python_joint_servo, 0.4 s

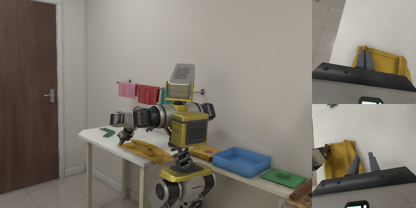R joints 63 35 -63 91 47 -73 38, 597 -153 116, 56 12 -82, 21 -98 0, 28. L joints 77 5 -101 53 51 -60 76, 649 56 24, 56 12 -82, 20 -98 0, 3. Torso joints 396. Base. Camera -1170 910 649, 84 -53 -16, -53 -85 4
right.servo_j([1.099, 0.611, -1.096, 1.591, 0.821, -1.272, 0.666])
right.gripper.move(0.028)
left.servo_j([1.347, 0.089, -1.755, 0.929, 0.891, -1.048, 1.330])
left.gripper.move(0.003)
torso.move(0.396)
base.move(0.000, 0.000, 0.000)

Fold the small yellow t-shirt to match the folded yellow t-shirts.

left.servo_j([1.345, 0.079, -1.753, 0.914, 0.893, -1.047, 1.325])
left.gripper.move(0.000)
